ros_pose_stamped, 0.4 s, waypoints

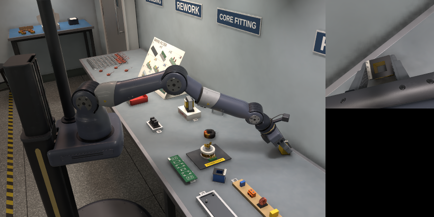R 844 -216 28, 66 -11 -74, -16 -99 0, 46. Base. Camera 199 -1130 771, 13 87 -47, 98 -17 -6
pose: {position: {x: 0.8435, y: -0.2158, z: 0.0281}, orientation: {x: 0.930, y: -0.077, z: 0.357, w: 0.028}}
gripper: {position: 0.0456}
base: {forward: 0.0000, left: 0.0000, turn_left: 0.000}

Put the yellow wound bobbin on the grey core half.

pose: {position: {x: 0.8259, y: -0.2024, z: 0.0828}, orientation: {x: 0.933, y: -0.018, z: 0.360, w: 0.005}}
gripper: {position: 0.0357}
base: {forward: 0.0000, left: 0.0002, turn_left: 0.000}
